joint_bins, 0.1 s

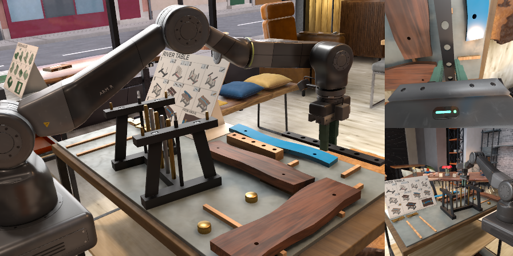R joints 18 74 24 0 81 71, 753 -301 114, 1 0 -100, 100 0 1, 26. Torso joints 492. Base. Camera -71 -845 532, 55 76 -35, 79 -61 -8

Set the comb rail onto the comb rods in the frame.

127 121 137 128 127 129 0 128 128 128 128
